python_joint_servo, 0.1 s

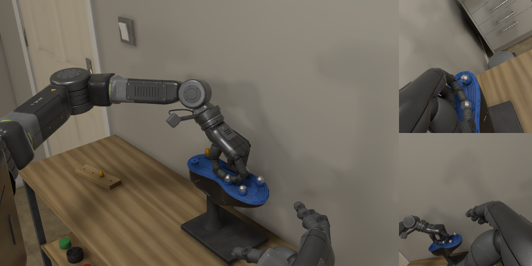R joints 38 38 -15 108 -77 53 -146, 463 -99 356, -21 95 -22, 93 26 25, 96, tips 15 -12 123, 21 106 124, 4 106 125, -13 107 122, -28 104 102. L joints 102 62 -101 89 114 -56 -33, 518 295 205, 0 0 -100, -59 80 0, 4, tips 18 -33 107, 18 -59 107, 7 -45 63, -10 -43 56, -22 -42 51. Torso joints 301. Base. Camera 246 -622 785, 20 88 -43, 97 -24 -6
right.servo_j([0.663, 0.661, -0.255, 1.893, -1.337, 0.923, -2.550])
right.gripper.move(0.096)
right.move_thumb(0.015, -0.012, 0.123)
right.move_index(0.021, 0.106, 0.124)
right.move_middle(0.004, 0.106, 0.125)
right.move_ring(-0.013, 0.107, 0.122)
right.move_little(-0.028, 0.104, 0.102)
left.servo_j([1.786, 1.086, -1.757, 1.559, 1.984, -0.985, -0.574])
left.gripper.move(0.004)
left.move_thumb(0.018, -0.033, 0.107)
left.move_index(0.018, -0.059, 0.107)
left.move_middle(0.007, -0.045, 0.063)
left.move_ring(-0.010, -0.043, 0.056)
left.move_little(-0.022, -0.042, 0.051)
torso.move(0.301)
base.move(0.000, 0.000, 0.000)

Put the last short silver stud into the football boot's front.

right.servo_j([0.664, 0.661, -0.255, 1.893, -1.336, 0.924, -2.550])
left.servo_j([1.692, 0.967, -1.636, 1.314, 2.188, -1.284, -1.132])
left.gripper.move(0.000)
left.move_thumb(0.018, -0.038, 0.104)
left.move_index(0.020, -0.052, 0.104)
left.move_middle(0.007, -0.044, 0.063)
left.move_little(-0.021, -0.042, 0.052)
